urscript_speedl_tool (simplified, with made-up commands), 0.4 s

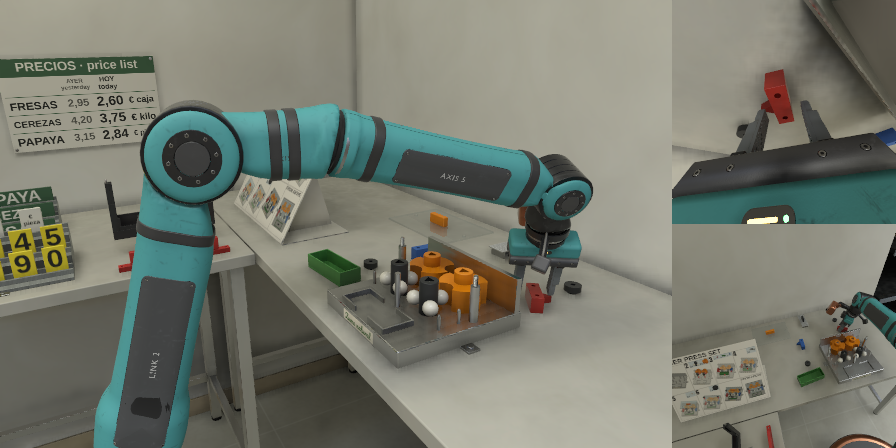R 357 414 841, 7 94 35, -98 0 20, 46. Camera 446, -1 32 95, 100 3 0

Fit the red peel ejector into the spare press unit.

speedl(in_tool([0.001, 0.000, 0.001, 0.00, 0.00, 0.00]), a=5)
rq_move(241)
